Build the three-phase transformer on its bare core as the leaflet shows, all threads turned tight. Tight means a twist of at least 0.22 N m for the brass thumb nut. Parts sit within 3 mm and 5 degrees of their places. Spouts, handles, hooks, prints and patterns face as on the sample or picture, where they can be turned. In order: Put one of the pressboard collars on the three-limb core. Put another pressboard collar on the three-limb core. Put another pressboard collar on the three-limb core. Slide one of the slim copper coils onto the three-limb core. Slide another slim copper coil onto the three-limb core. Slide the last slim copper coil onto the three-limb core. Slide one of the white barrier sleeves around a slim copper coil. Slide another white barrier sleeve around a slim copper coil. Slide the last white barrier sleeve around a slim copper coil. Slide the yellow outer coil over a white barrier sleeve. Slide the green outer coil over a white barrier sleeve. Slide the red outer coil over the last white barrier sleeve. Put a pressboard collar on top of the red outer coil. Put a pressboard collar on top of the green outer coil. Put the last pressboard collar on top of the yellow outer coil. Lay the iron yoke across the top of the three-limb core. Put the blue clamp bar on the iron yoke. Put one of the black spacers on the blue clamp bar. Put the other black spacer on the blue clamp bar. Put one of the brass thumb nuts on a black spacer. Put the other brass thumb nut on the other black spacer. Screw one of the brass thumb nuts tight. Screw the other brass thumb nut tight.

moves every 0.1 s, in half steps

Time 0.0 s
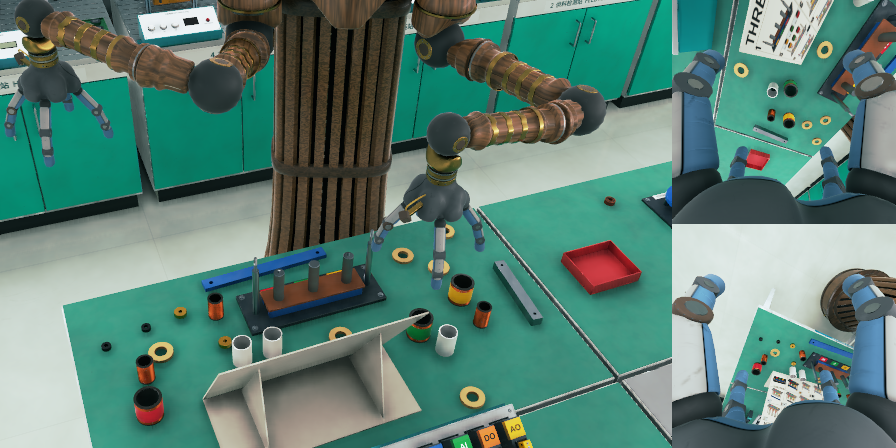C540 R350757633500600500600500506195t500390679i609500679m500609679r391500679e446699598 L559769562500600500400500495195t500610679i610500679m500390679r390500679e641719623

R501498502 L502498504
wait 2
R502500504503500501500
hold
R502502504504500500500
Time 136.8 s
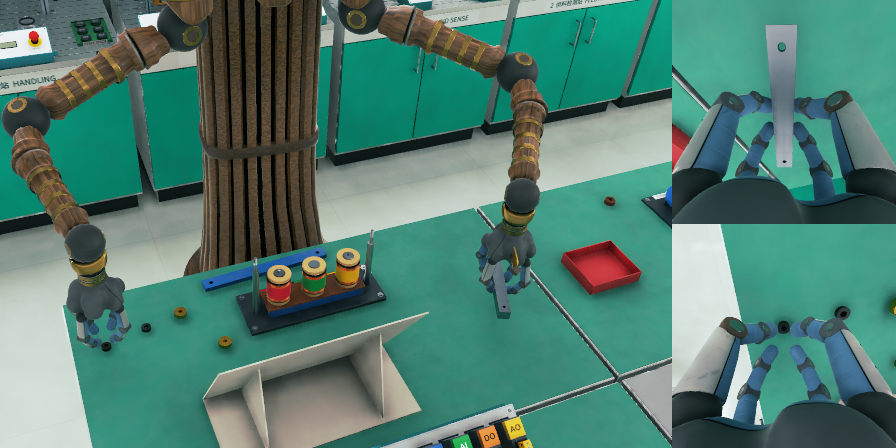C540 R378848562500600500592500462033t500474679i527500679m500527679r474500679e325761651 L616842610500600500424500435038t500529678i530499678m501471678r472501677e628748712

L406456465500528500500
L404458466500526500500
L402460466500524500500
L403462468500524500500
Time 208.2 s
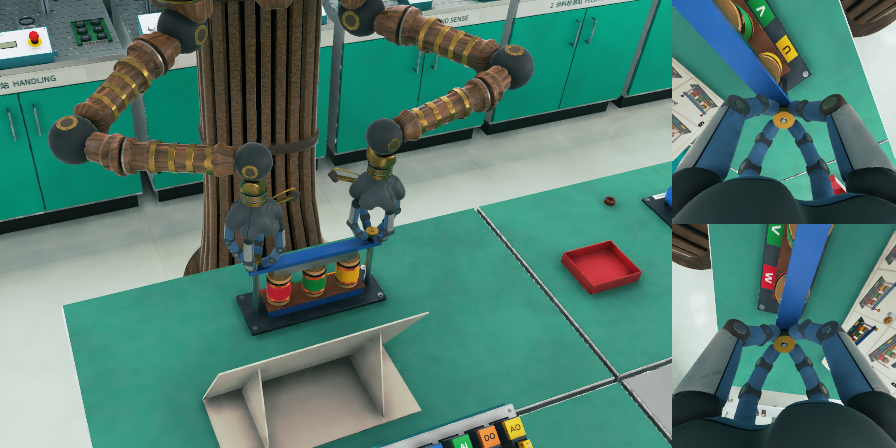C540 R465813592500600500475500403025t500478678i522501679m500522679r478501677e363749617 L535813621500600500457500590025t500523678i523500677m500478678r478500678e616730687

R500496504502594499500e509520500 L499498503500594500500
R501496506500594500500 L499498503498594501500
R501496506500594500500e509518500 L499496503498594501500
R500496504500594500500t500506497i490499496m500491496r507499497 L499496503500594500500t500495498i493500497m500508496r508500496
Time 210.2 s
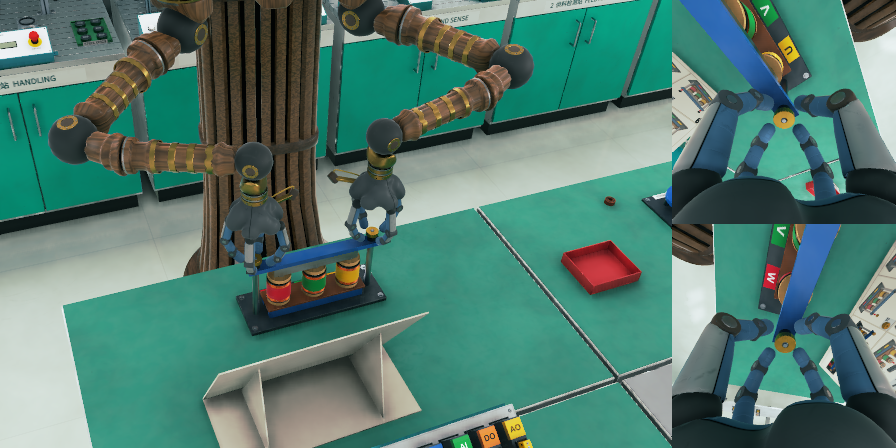C540 R465813593500600500489500401048t500466679i534500679m500534679r466500679e363749617 L535813621499600500445500583047t500534679i534500679m501467679r466500678e616729687

R501498502500406500500 L499498503500406500500
R499500503500404500500e503488497 L501500502500404500500
R499498503499404498500 L501498502500404500500
R501498502500406500500e505486496 L499498503500406500500
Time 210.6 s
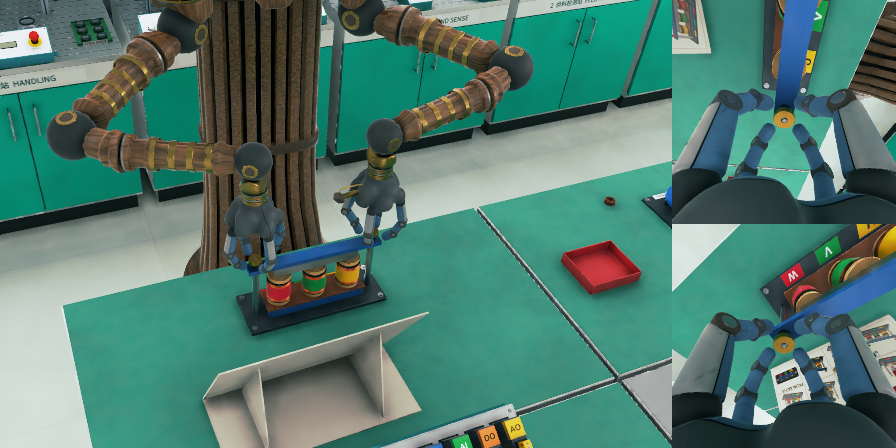C540 R465813593501600500565500424048t500466679i534500679m500534679r466500679e363746616 L535813621500600500401500517047t500534679i534500679m501467679r466500678e616731687

R499498503500406500500 L499498503500406500500
R499498503500406500500e503484497 L501498502501406502500
R501498502500406500500 L499498503501406502500e500514500
R501498502500406500500 L499500503500406500500
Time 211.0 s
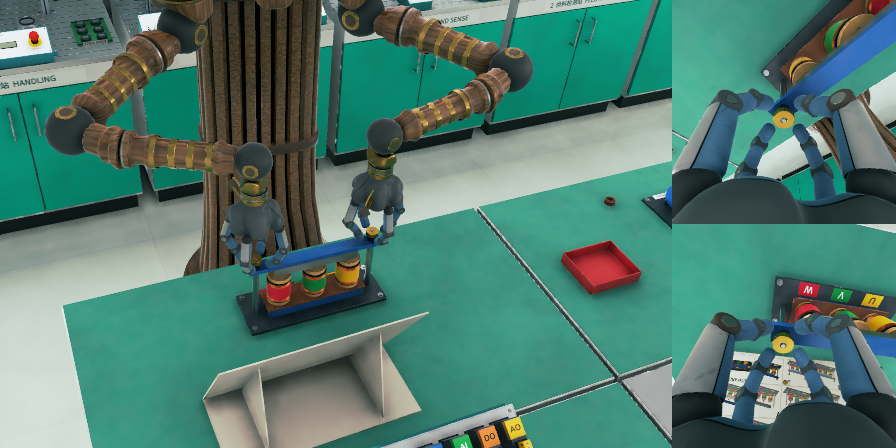C540 R465813593500600500599500485048t500466679i534500679m500534679r466500679e363742616 L535813621499600500414499448047t500534679i534500679m501467679r466500678e616732687

R499498503500406500500e505492498 L501500502500406500500
R499498503500406500500 L501498502500406500500e497514497
R501498502499406498500 L500498504502404499500
R501500502499406498500e501490497 L499500503502404499500
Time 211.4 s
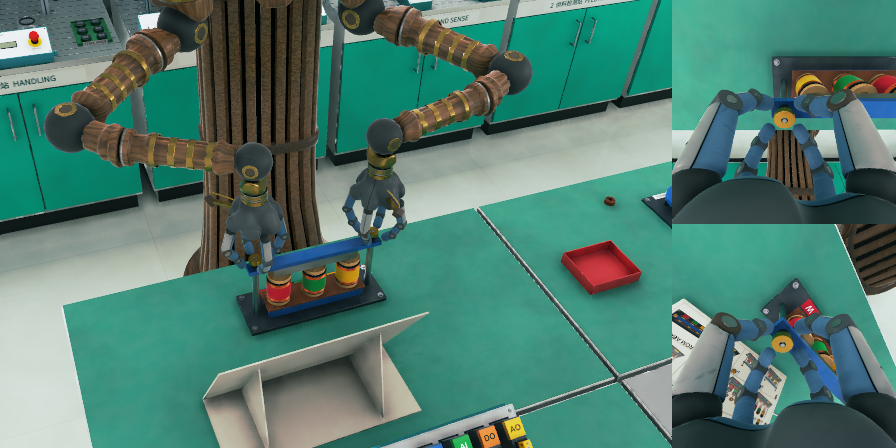C540 R465813593501600501584499554048t500466679i534500679m500534679r466500679e363740616 L535813621500600500470500405047t500534679i534500679m501467679r466500678e616734687

R499498503498406501500 L498498501500406500500
R499496503498406501500 L499498503500406500500
R501496502500406500500e505494498 L501498502500406500500
R499500503500406500500 L499500503500406500500
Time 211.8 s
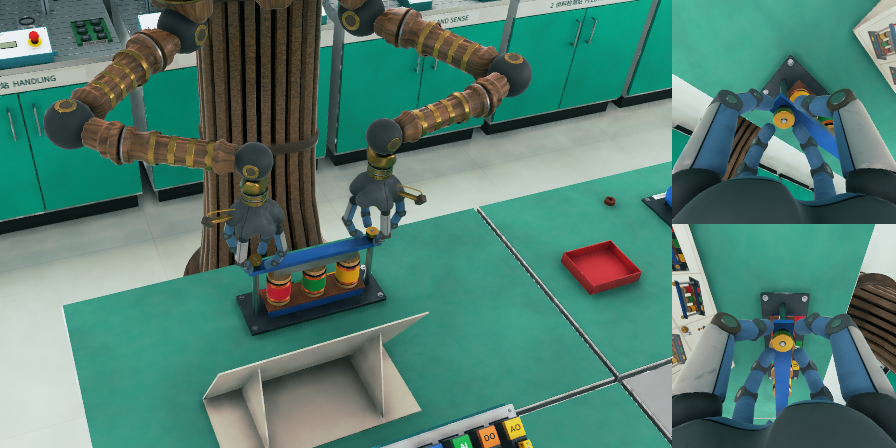C540 R465812593500600500528500596048t500466679i534500679m500534679r466500679e363738615 L535813621500600500540500408047t500534679i534500679m501467679r466500678e616736687

R499500503499406498500e504492498 L499498503500406500500
R501498502499406498500 L499498503500406500500
R500496500500406500500 L501498502501404502500
R499498503500406500500e507494497 L501500502501404502500
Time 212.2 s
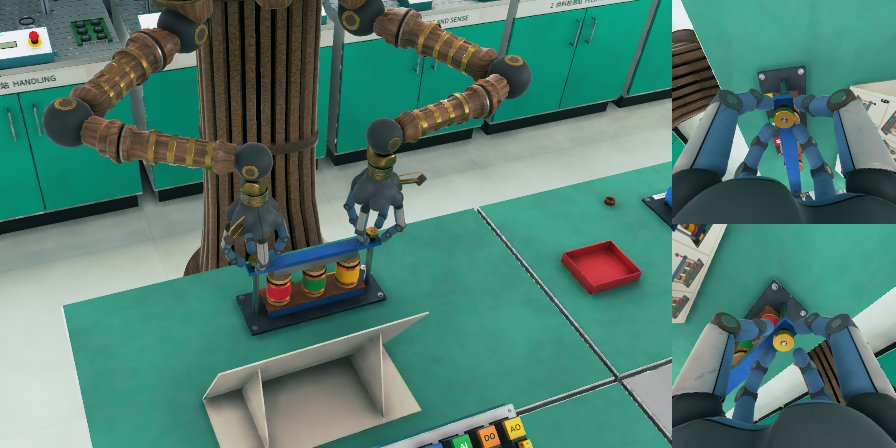C540 R465813592500600500466500594048t500466679i534500679m500534679r466500679e363737615 L535813621499600500587500450047t500534679i534500679m501467679r466500678e616737688

R499498503500406500500t500502500i498500500m500497500r502500500 L501500502502406499500t500497500i498500500m499502500r501500500
R499498503499406498500t500508500i492500500m500492500r507500500e504494498 L499498503502406499500t500492500i493500500m499507500r507500500
R499500503499406498500t500512500i488500500m500488500r512500500 L499498503500406500500t500488500i488500500m500512500r511500500
R499498503500430500500t500506500i494500500m500494500r506500500 L499498503500430500500t500495500i489500500r511500500
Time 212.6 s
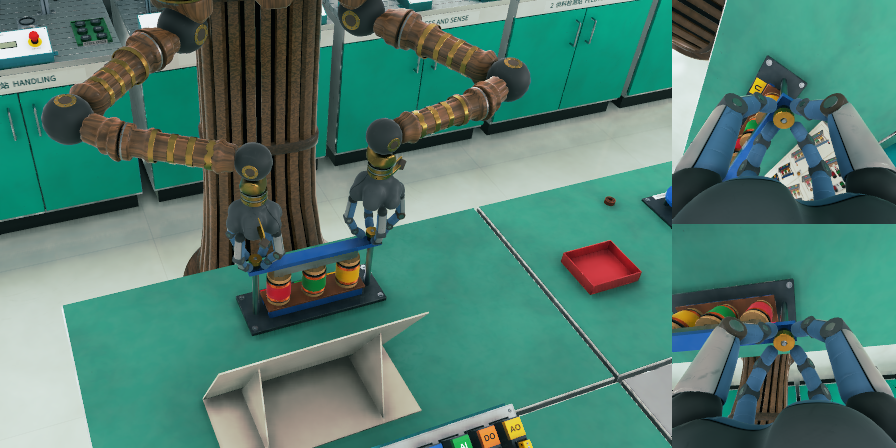C540 R465813593500600500413500549035t500474679i528500679m500528679r472500679e363735615 L535813621500600500598500519034t500526679i528500679m500473679r472500679e616739688

R501498502500468500500t500504498i493500497m500492497r507500497 L499498503500468500500t500495500i495500500m500505500r505500500
Rt500507496i489500494m500488494r511500494 Lt500499499
Rt500510495i486499492m500486492r513500493 Lt500494497i493499496m499508496r506500497
Rt500507497i490499495m500491495r508500496 Lt500490494i486499492m499514492r513500493
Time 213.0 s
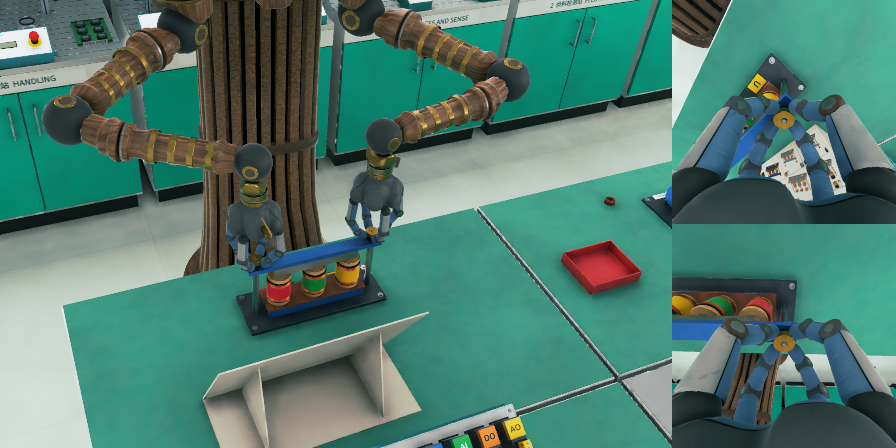C540 R465813592500600501407500536025t500477678i524501678m500522677r478500677e363735615 L535813621500600500594500533026t500523679i523500679m500477679r476500679e616739688

Lt500487493i482499490m499518490r517500490
R500496504500510500500t500507496i489499494m500490494r510500495e505496498 L501498502500510500500t500486493i481499489m500520489r519500489
R500496504500544500500t500508496i487499494m500488494r511500495e504498498 L501496502500544500500t500485492i479499488m500522487r520500488e499502498
R500496504498578501500t500510495i486499493m500487493r512500494 L501496502498578501500t500485492
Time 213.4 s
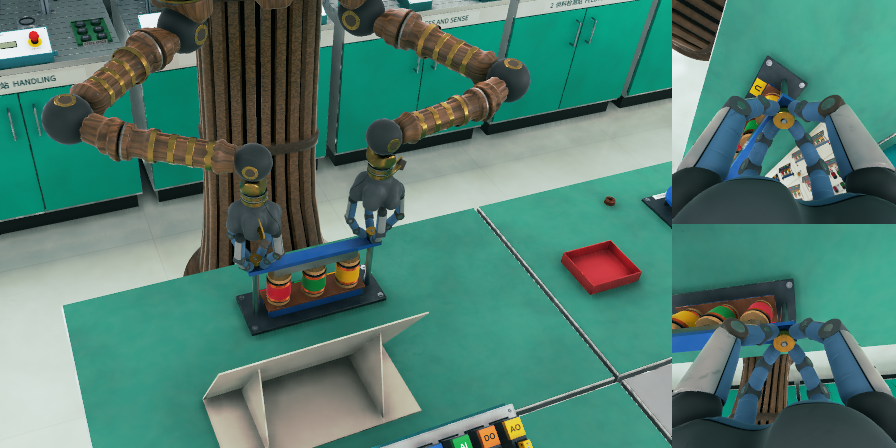C540 R465813592500600501413500549026t500477678i524500678m500522677r479500677e363734615 L535813621500600500598500519025t500522678i522500678m500478678r478500678e616739688

R499496503500594500500t500511494i483499491m499485492r514499492e504506498 L499496503498594501500r520501489
R499496503500596500500t500513493i481500490m499483491r516499491 L499496503499596498500i478500488
R499496503500596500500i480500489m499482490r517499490 L499496503499596498500
R499496503500594500500t500514492 L501496502500596500500
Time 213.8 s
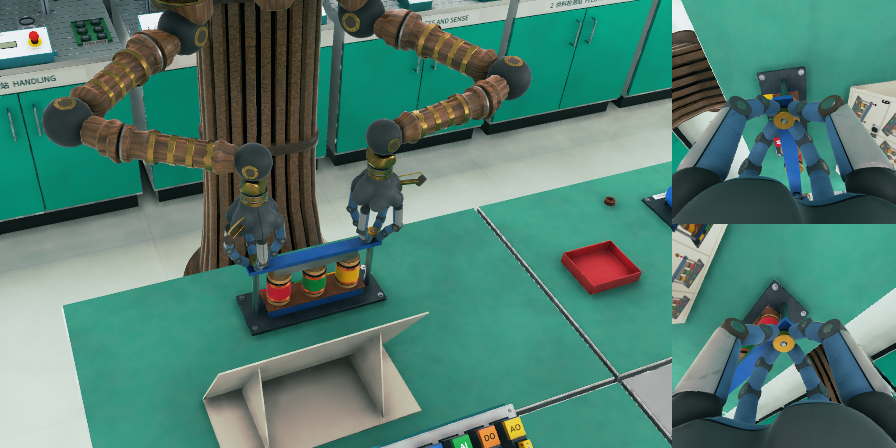C540 R465813592501600500467500594025t500477678i523500678m500521677r479500677e363736615 L535813621500600500587500450024t500522678i522500678m500478678r478500678e616737687

R499496503501594502500e505504498 L501496502498596501500
R499496503501596502500 L499496503498596501500
R500496504500596500500 L499496503498596501500
R497494503500596500500e504508498 L499496503497596499500e497500497
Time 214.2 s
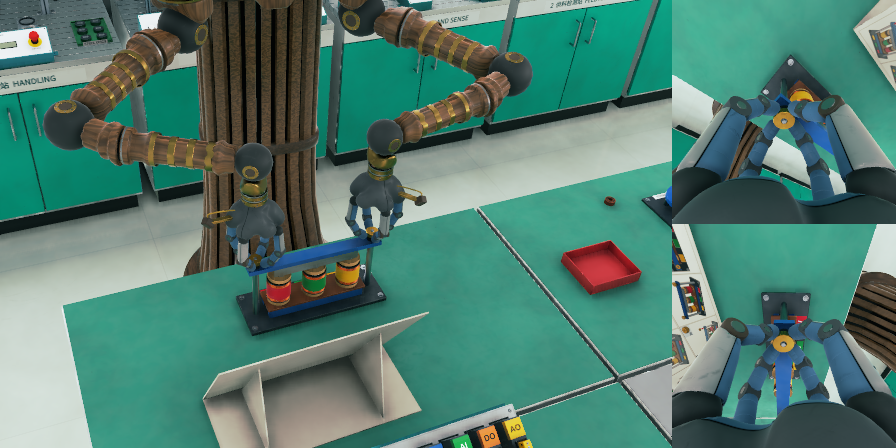C540 R465813592501600500537500593025t500477678i523500677m500521677r478500677e363739616 L535813621499600500531500405024t500522678i522500678m500478678r477500678e616735687

R497494503501594502500 L499496503497596499500
R500496504501594502500i482499490m501482490r519500489 L499496503500596500500
R500494504500596500500e502508499 L499496503500594500500
R498494505500596500500 L499496503498594501500
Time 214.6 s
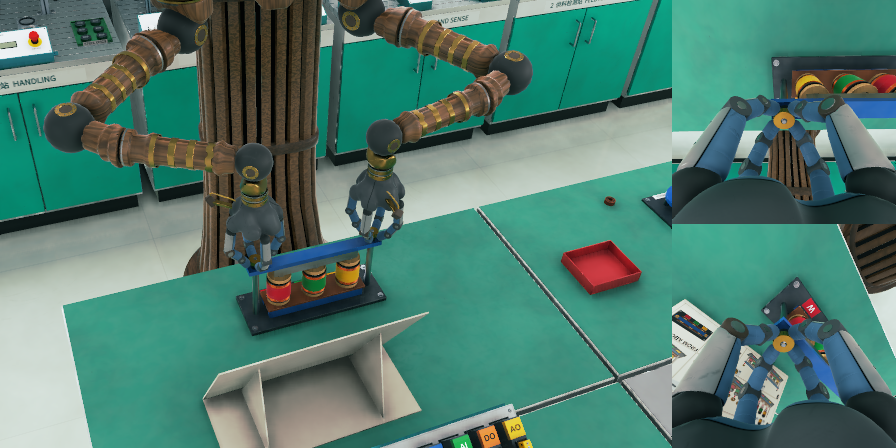C540 R465813592501600500593500537025t500477678i522500677m500521677r478500677e363740616 L535813621500600500452500412024t500522678i522500678m500478678r477500678e616734687

R498494505500596500500 L499496503498596501500
R498494505502594499500e508512499 L499496503500596500500
R498494505502594499500 L499496503499596498500
R499494507500596500500e508512499 L500496504497596499500
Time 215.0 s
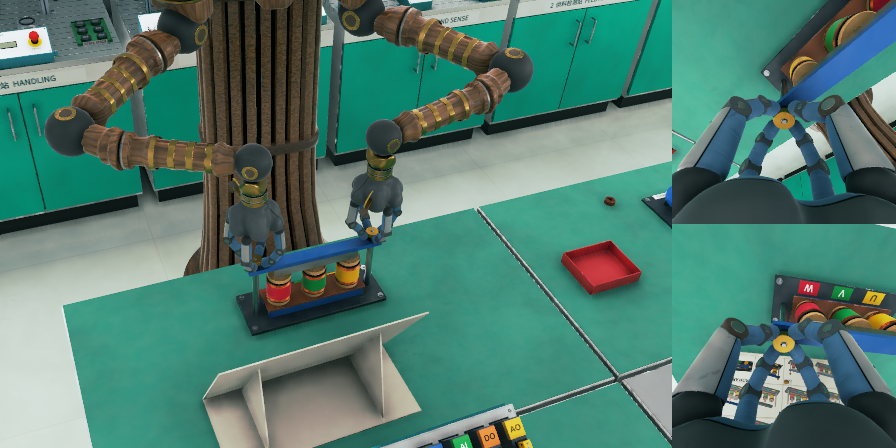C540 R465813592501600500597499475025t500477677i523499677m501521677r478501677e363743616 L535813621500600500409500458024t500522678i522500678m500478678r477500678e616731687

R499494507501596502500 L500496504498596501500e500506500
R499494507503596501500t500513493m497481489r518496490 L499496503500596500500
R501494506502596499500e508516499 L499496503500594500500
R501494508500596500500i481504489m493481489r517492490 L499496503498594501500
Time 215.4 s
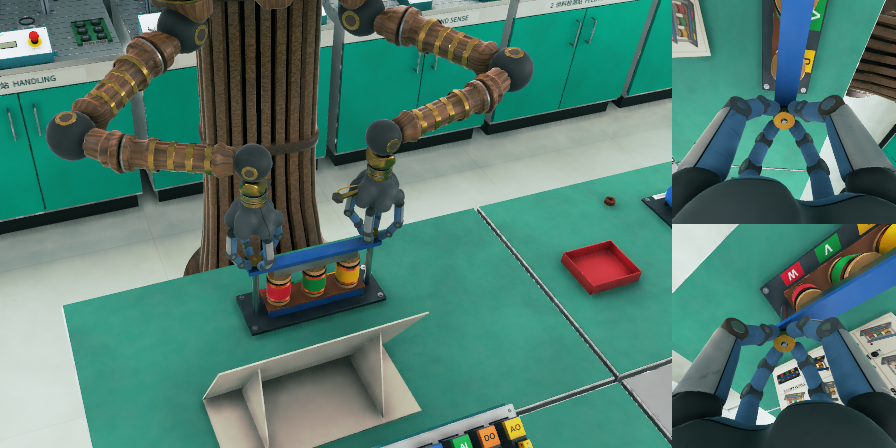C540 R465813592500600500549500413025t500477677i523495678m506522677r480506676e363746616 L535813621500600500407500537024t500522678i522500678m500478678r477500678e616731687

R501494508500596500500i481507489m491481489r517490490e508514499 L502494504498596501500i479500488r521500488
R501494506500592500500i481510489m489481488r517486490e508512499 L502496504500590500500
R500498504500500500500i481511490m487481489r517484490 L500498504500500500500
Ri481513489m485481489r516483490
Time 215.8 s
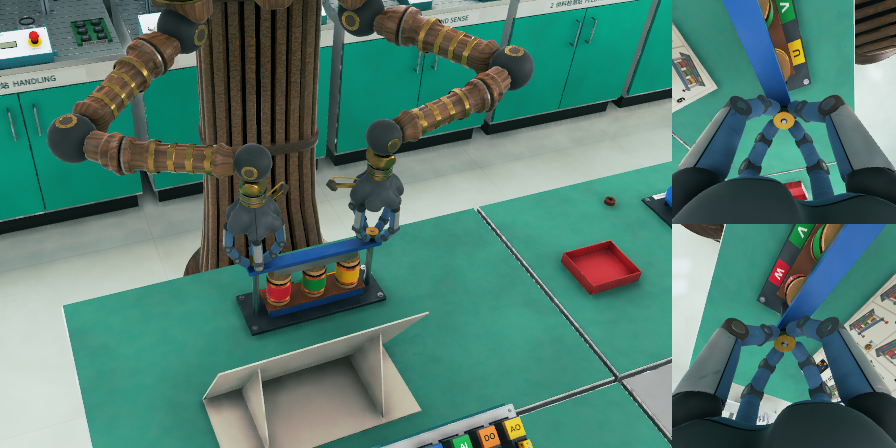C540 R465813592500600500523500403025t500478677i523496678m505522677r479505676e363748617 L535813621499600500421500562024t500522678i522501678m501478678r478499678e616730687

hold
hold
Ri482510490m489480489r519485489
Rt501512494i482508490m492481489r519487489
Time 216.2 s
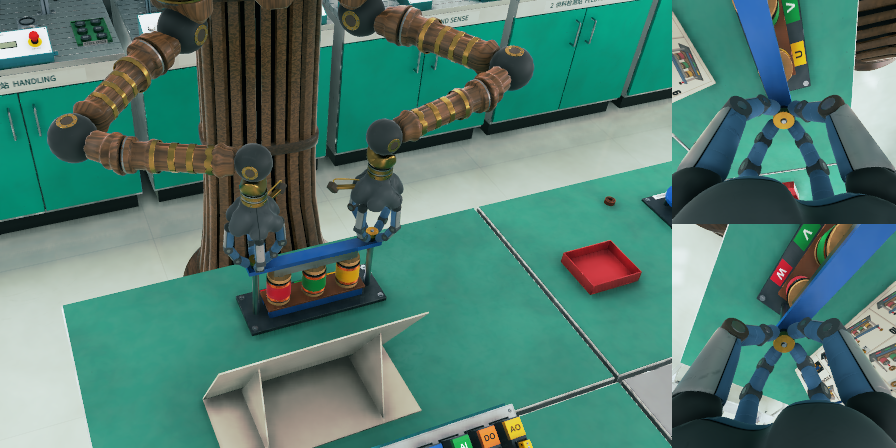C540 R465813592500600500525500403025t500478677i523498677m503522677r478504677e363748617 L535813621499600500420500561024t500522678i522501678m501478678r478499678e616730687

R499496503t500506497i491504496m496491496r509496496 L501498502500524500500i478499488m498522488
Rt500500499i500499500m501500500r500501500 L501498502500560500500
R500496504t500499500i501500500m500501500r499500500 L502498504499582498500
R499496503t500499500i501501500m499501500r498499500 L502498504497588499500
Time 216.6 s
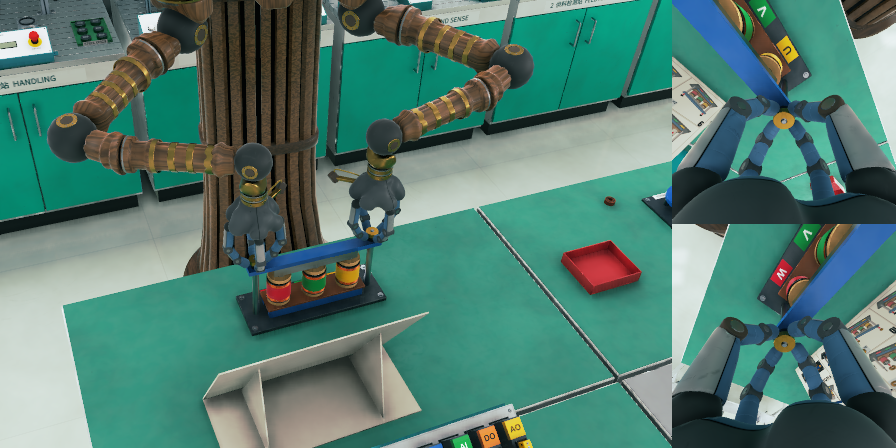C540 R465813592500600500524500403029t500476678i525497678m505524678r477506677e363748617 L535813621500600500456500590025t500522678i522499678m499478678r478501678e616729687

Rt500498500i502501499m498501499r498498500 L501498502500588500500
Rt500497500i503501499m498502499r497498500 L501498502500588500500
Rt500491501i509502500m497510500r491497501 L502498504499590498500i479503488m503522487r521498488e499504498
Rt500491501m496511501r491497501 L502498504497590499500i481504489m504521488r520496489
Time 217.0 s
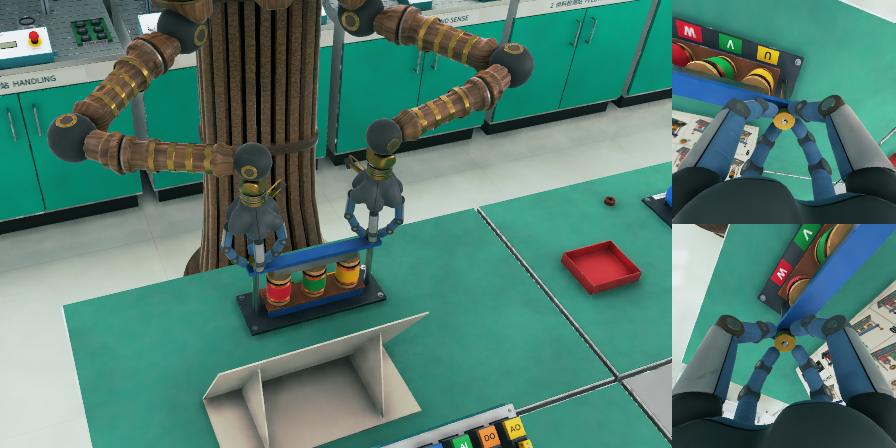C540 R464813592500600500524500403041t500470678i531498678m502530678r471503678e363748617 L535813621499600500521501598024t500522678i521495678m495478678r477505678e616729687

Ri506502501m498508501r492497501 L503498501500590500500t500493497i491504495m504511495r510496495
Ri503501501m499503501 L503498501500590500500t500501500i501502500m502500500r500497500
L503496501499568498500t500502500i502503500m503499500r499497500
Rt500499500 L503498501497532499500t500502500i503504501m504498500r498496500
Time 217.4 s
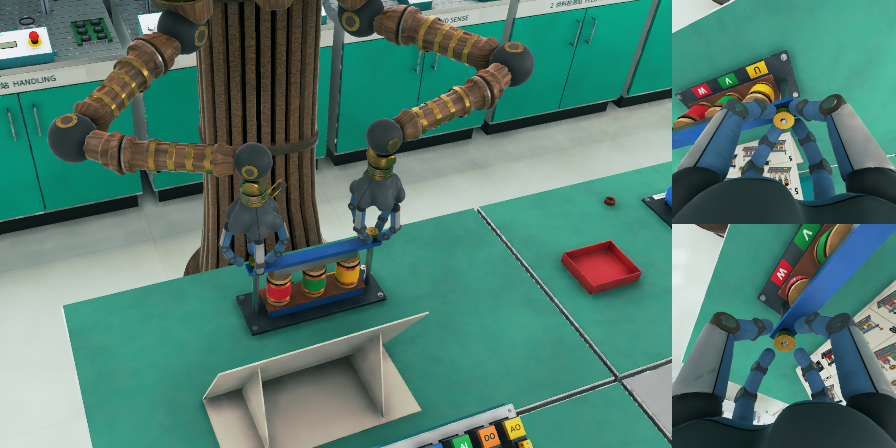C540 R465813592500600500524500403051t500465679i535499679m501536679r465501678e363748616 L535813621500600500568501573028t500524679i523493678m493477678r476505678e616728687

Ri501501500m499500500 Lt500502500i502504500m504497500r497497500
Lt500503500i503504500m503496500r496499500
Lt500509500i511505500m504490501r491498501
L499498503500488500500i512506501r493498501
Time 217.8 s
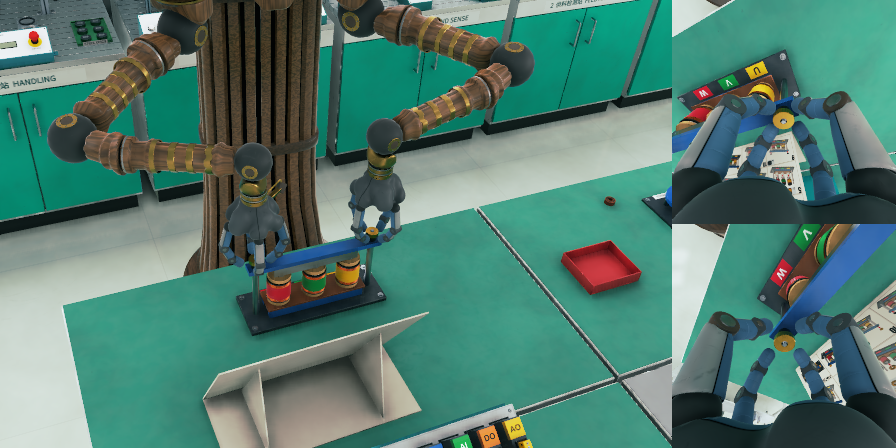C540 R465813592500600500524500403051t500465679i535500679m500535679r465501678e363748616 L535813621499600499568501573041t500531679i529498678m498470679r470502678e616728687

L499498503500452500500i508503501m503494500r495498501
L499498503501420502500i502501500r498498500
L501498502501406502500m501499500r499499500
L501498502503404501500e498514496
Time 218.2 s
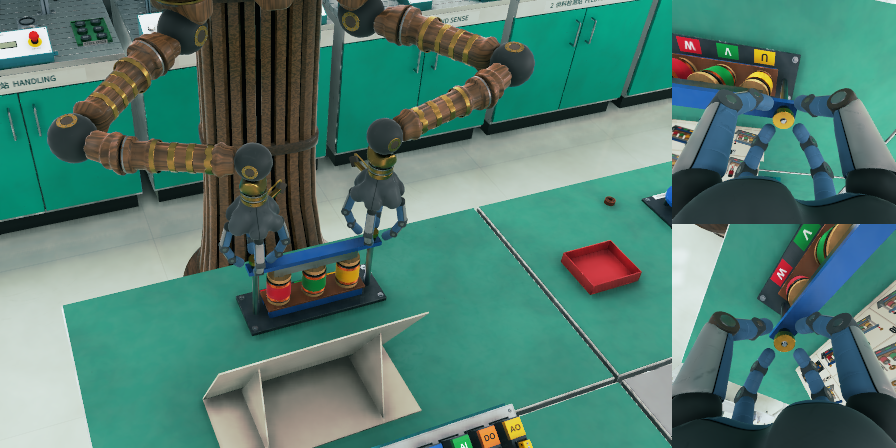C540 R465813592500600500524500403051t500465679i535500679m500535679r465501678e363748616 L535813621499600499516501599048t500534679i534500678m500466679r467500679e616728687

L499498503502406499500
L498500501500406500500
L501500502500406500500
L501498502501406502500
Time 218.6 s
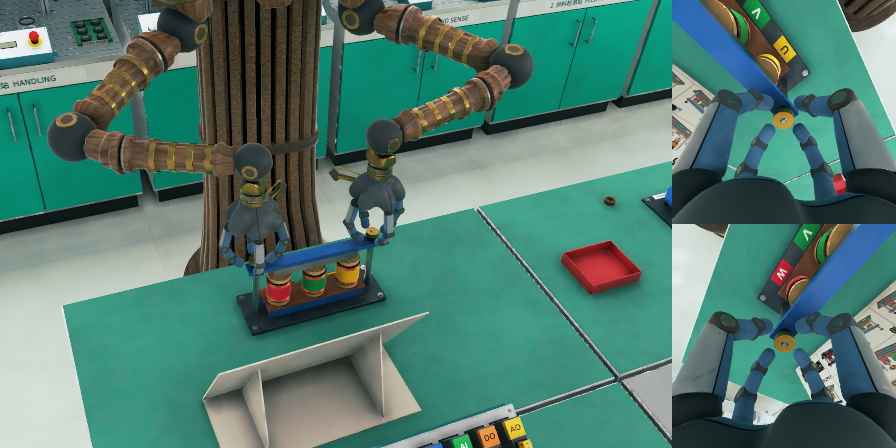C540 R465813592500600500524500403051t500465679i535500679m500535679r465501678e363747617 L535813621500600500447500585048t500534679i534500678m500466679r467500679e616729687

L501498502500406500500
L499498503500404500500
L499498503500404500500e499512498
L499498503501406502500
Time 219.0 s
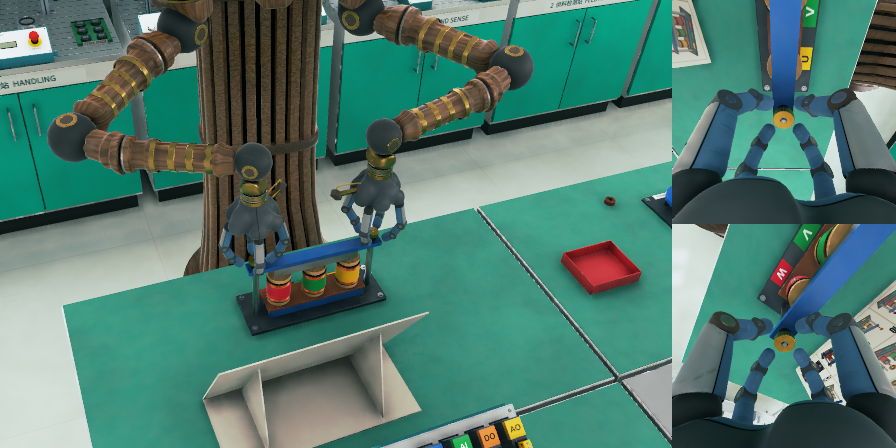C540 R465813592500600500524500403051t500465679i535500679m500535679r465501678e363747617 L535813621500600500404500529048t500534679i534500678m500466679r467500679e616730687

L501498502501406502500
L501498502500406500500
L499500503500406500500e496512495
L499498503500406500500
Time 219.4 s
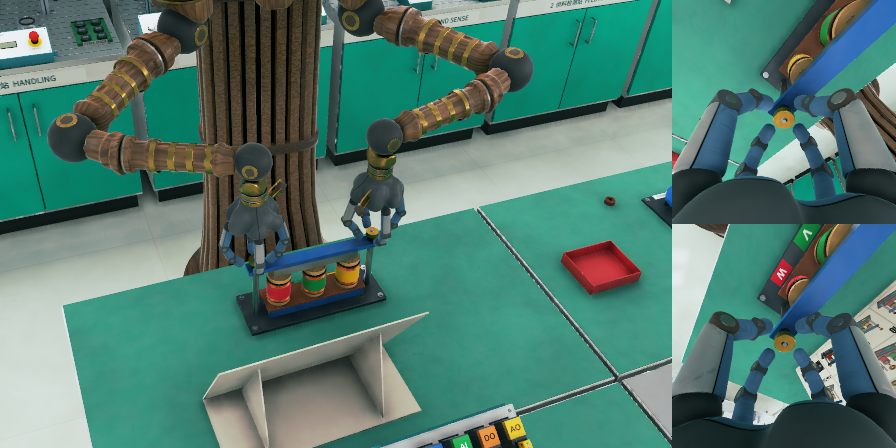C540 R465813592500600500524500403051t500465679i535500679m500535679r465501678e363748616 L535813621499600500409499459048t500534679i534500678m500466679r467500679e616732687

L499498503500404500500
L499498503500404500500
L499500503501406502500e497516497
L501500502501406502500
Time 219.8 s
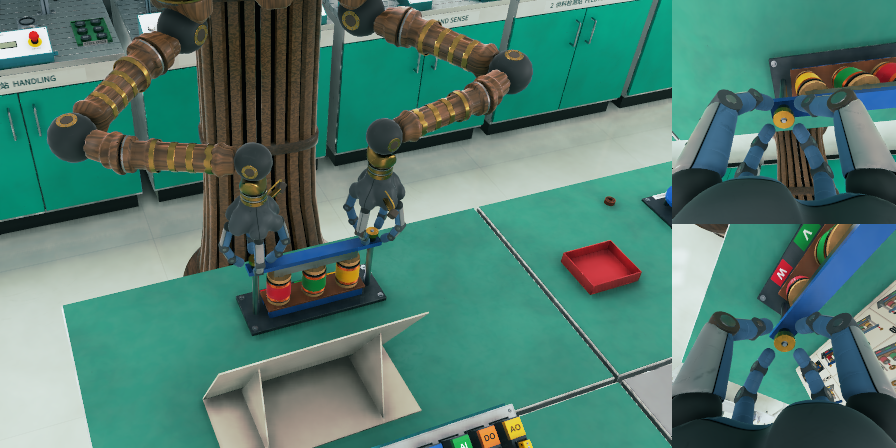C540 R465813592500600500524500403051t500465679i535500679m500535679r465501678e363748616 L535813621499600500451499413048t500534679i534500678m500466679r467500679e616734687

L501498502500406500500
L499498503500406500500
L499498503500406500500
L499498503501406502500e497514497
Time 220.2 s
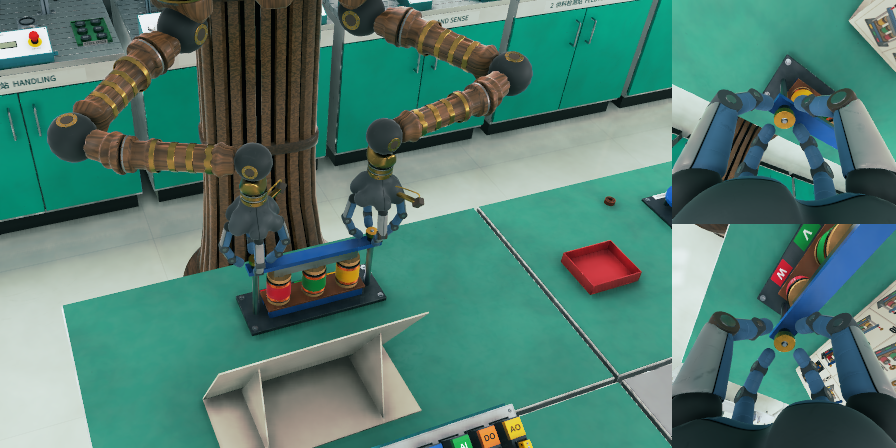C540 R465813592500600500524500403051t500465679i535500679m500535679r465501678e363748617 L535813621499600499529499404048t500534679i534500678m500466679r467500679e616735688

L499498503501404502500
L501500502502404499500
L501498502502406499500e496514495
L498498501501406502500
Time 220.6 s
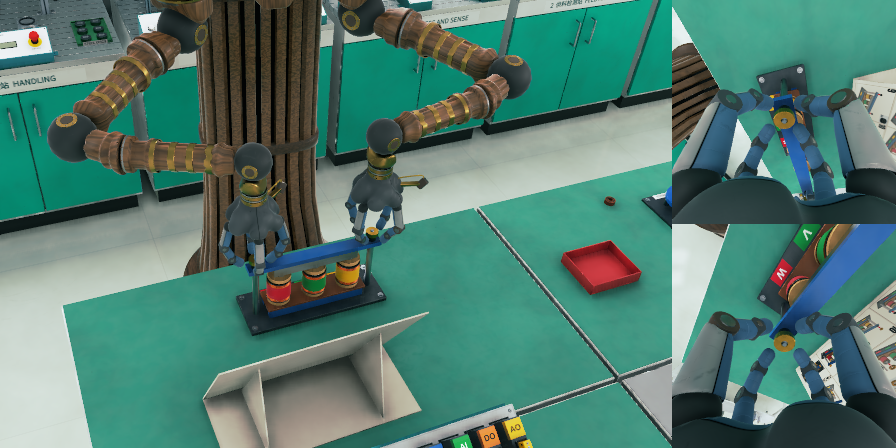C540 R465813592500600500524500403051t500465679i535500679m500535679r465501678e363748617 L535813621500600500580500440048t500534679i534500678m500466679r467500679e616737688

L499500503501406502500
L501500502502406499500t500496500i497500500m500504500r504500500
L501498502502406499500t500490500i491500500m500510500r510500500
L499498503500412500500t500488500i489500500m500512500r512500500e497518499
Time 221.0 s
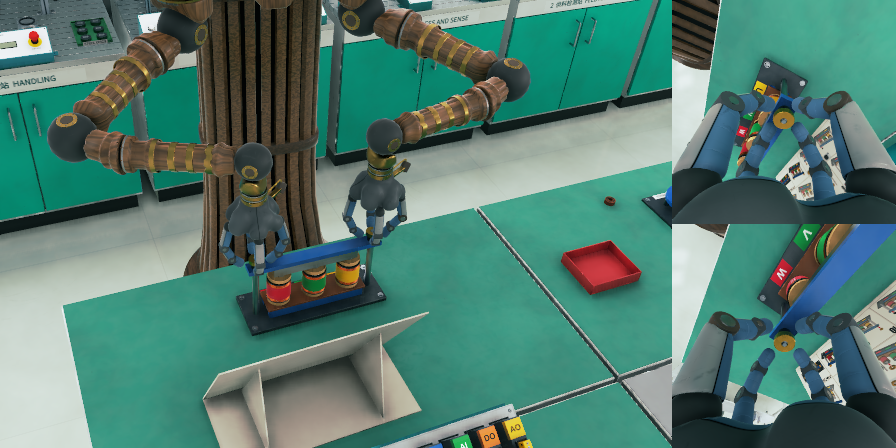C540 R465813592500600500524500403051t500465679i535500679m500535679r465501678e363748617 L535813621500600500599500516036t500527679i529500679m500472679r472500679e616739688

L499498503500444500500t500496500i492500500m500507500r504500500
Lt500496498i494500497m500507497r507500497
L499500503500498500500t500491494i488500493m500514492r514500492
Lt500489494i486500492m500516491r517500491
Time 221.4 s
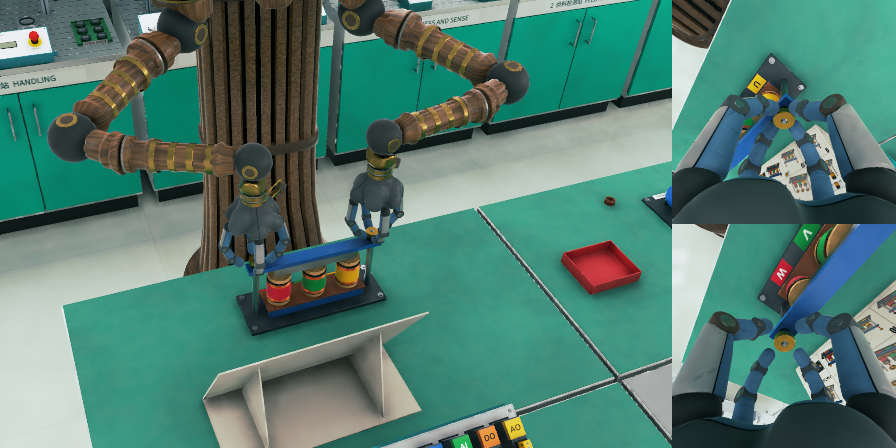C540 R465813592500600500524500403051t500465679i535500679m500535679r465501678e363747617 L535813621500600500595500532026t500523678i523500677m500477678r477500678e616741688

L501496502500508500500t500487494i484500492m499517491r518501491
L501496502500540500500t500486493i483500490m499519489r520501489
L499496503498576501500i481500490m499520489r521501489
L499496503498592501500i482502490
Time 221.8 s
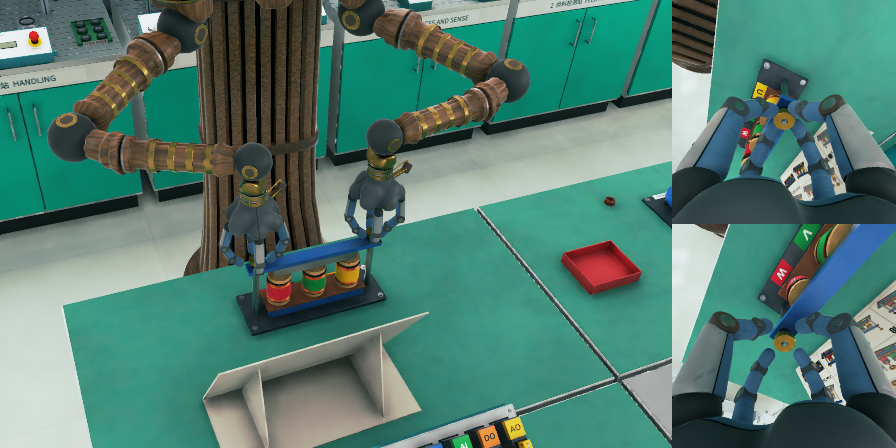C540 R465813592500600500524500403051t500465679i535500679m500535679r465501678e363747617 L535813621499600500600501503024t500522678i521497676m496478678r477503678e616740688

L501496502497596499500t500488494i486505493m505518491r519495490
L499498503500500500500t500487493i486509492m510519489r522491488
L498498501i487511493m513520489r522489488
Li487511493
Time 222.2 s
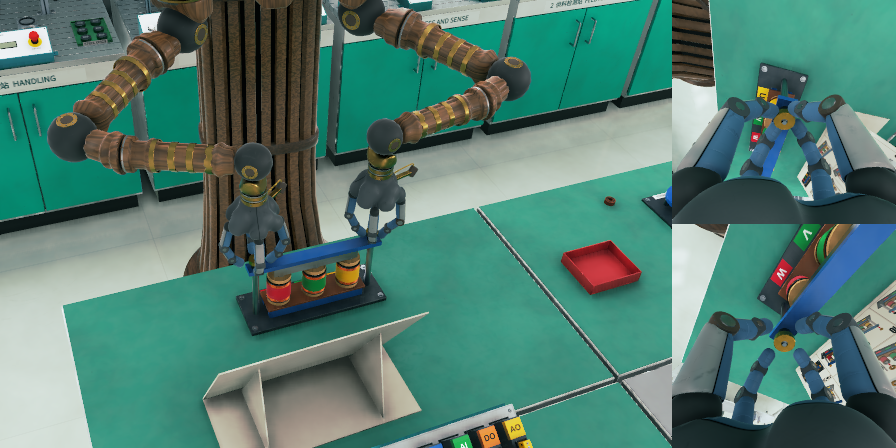C540 R465813592500600500524500403051t500465679i535500679m500535679r465501678e363747617 L535813621499600500599501487024t500522678i521497677m496478678r477503678e616739688

Li485509491r522492487
hold
Li485507491m506519489r521494488
R499486503 Lt500494497i493504496m504509495r510496495
R499468503 Lt500501500i500500501m501500500r500500501
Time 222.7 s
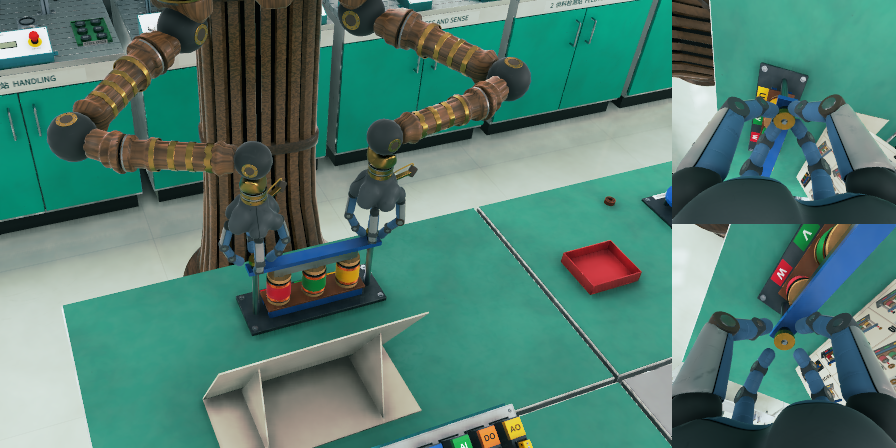C540 R465811592500600500524500403051t500465679i535500679m500535679r465501678e363747616 L535813621499600500599501487025t500522678i521497677m496477678r477504678e616739688

R496448502 L499488503i501500500m500499500r499500500
R491432500t500499500i501500500m500501500r498499500 L499470503t500501500i502501500m501499500r499499500
R482430495t500493500i507500500m500507500r493499500e493460499 L502446504t500501499i502501499m501498499r499499499
R470440491t500488500i512500500m500512500r487500500e486464504 L507428506499500498500t500500499i499500499m500501499r501499499
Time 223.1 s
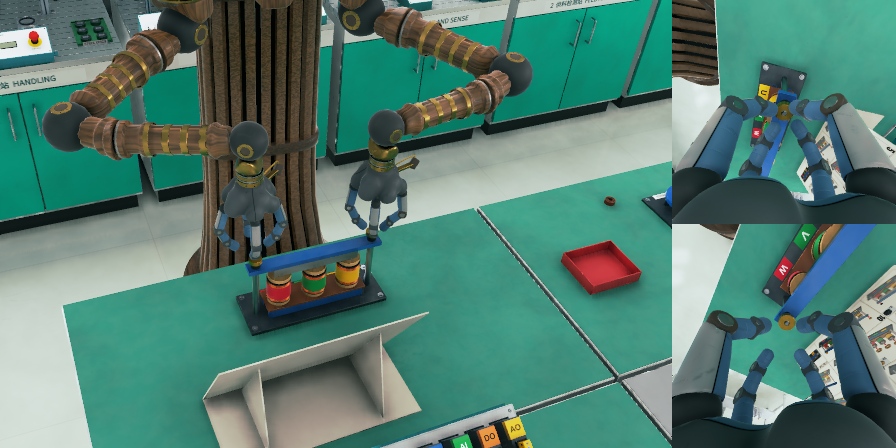C540 R463799591500600500524500403055t500462679i537500679m500537679r463500678e362740616 L535807622499600500599501486028t500524678i523497677m496476678r475503678e617735688

R454452485t500488500i513500500m500513500r487500500e476474510 L517430510t500506500i507501501m502494500r494499500
R442464477e466486517 L529440516t500512501i513502502m503488501r488498500
R445476478i504500500m500504500e464488518 L543454518t500517501i519502502m503483501r483498501
R458486484e476492515 L558466523t500518501i520502501m502481501r481498501
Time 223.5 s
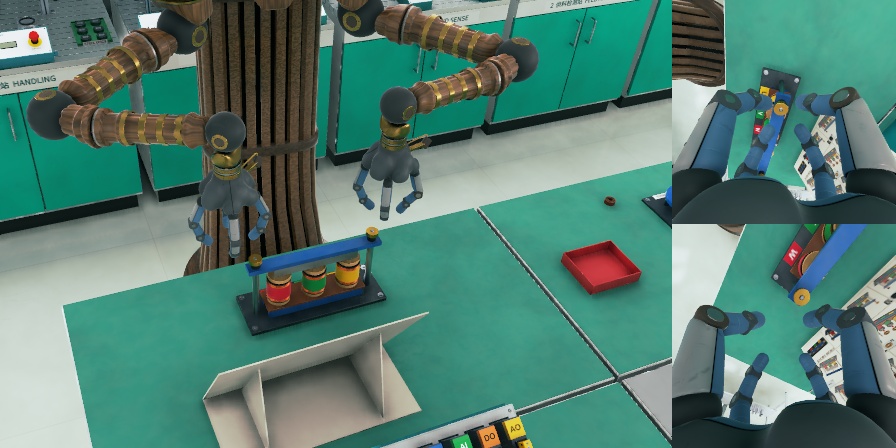C540 R450791586501600500524500403079t500451679i550500679m500550679r450500678e354736620 L543794625500600499599500486057t500539678i538499678m499462678r462501679e620728693

R475494493 L557478525t500514501i515501501m501485501r485499501
R490496498 L546484519t500508500r491499500
R499502503 L525496513e510510518
L511496504
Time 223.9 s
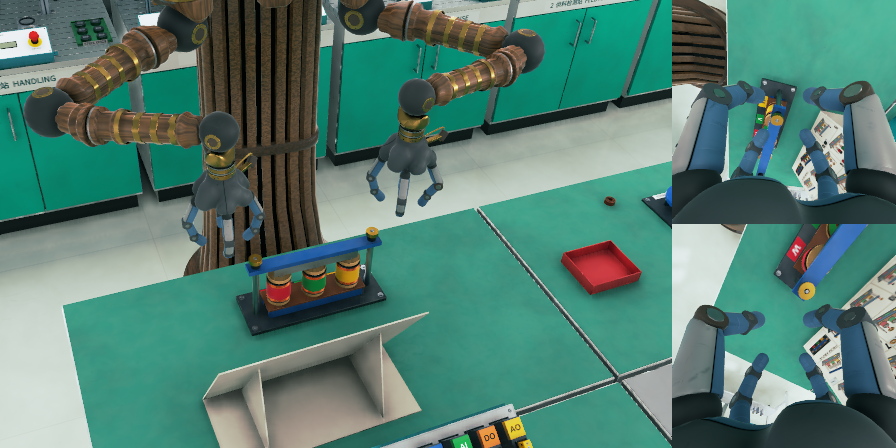C540 R449790586500600500524500403079t500451679i550500679m500550679r450500678e351735622 L551791628499600499599501486079t500550679i549500679m500451679r450500679e625727702

hold
L499500503
hold
hold
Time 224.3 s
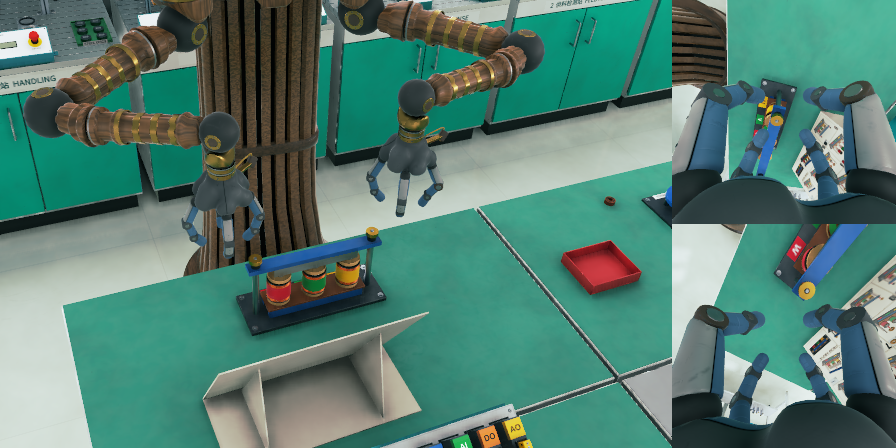C540 R448790586500600500524500403079t500451679i550500679m500550679r450500678e351735621 L551791628500600500599500486079t500550679i549500679m500451679r450500679e625727702

hold
R502498504 L502498504
hold
hold
hold
